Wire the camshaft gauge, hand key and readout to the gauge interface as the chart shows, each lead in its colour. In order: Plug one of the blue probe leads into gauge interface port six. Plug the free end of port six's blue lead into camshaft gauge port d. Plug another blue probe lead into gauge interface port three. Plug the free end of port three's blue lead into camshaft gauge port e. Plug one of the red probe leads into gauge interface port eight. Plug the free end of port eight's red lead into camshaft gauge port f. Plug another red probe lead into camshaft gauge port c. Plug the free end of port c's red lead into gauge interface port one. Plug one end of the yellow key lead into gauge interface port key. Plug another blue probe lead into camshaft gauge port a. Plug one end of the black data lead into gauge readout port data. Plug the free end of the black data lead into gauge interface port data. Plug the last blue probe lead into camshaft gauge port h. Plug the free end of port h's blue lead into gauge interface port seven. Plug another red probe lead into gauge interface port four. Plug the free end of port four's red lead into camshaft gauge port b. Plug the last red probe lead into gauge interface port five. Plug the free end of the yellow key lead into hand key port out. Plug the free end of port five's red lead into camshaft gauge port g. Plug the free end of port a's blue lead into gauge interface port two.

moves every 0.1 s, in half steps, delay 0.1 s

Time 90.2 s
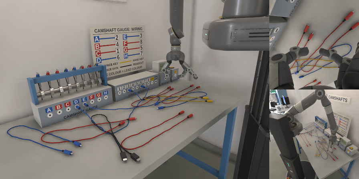C519 R559581531500600499599499483029t500473658i530625657m500525660r470624657e553422486

R480518541
R489508518
hold
R500498500
hold
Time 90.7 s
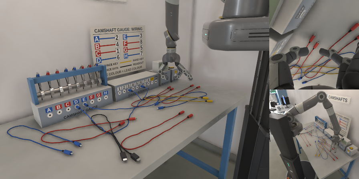C519 R556584539501600500599499483029t500473658i530625657m500525660r470624657e549430488

R500500500
hold
R499514503504500499500
R498538511512500498500
R494552515516498499500
R496552512518498498500
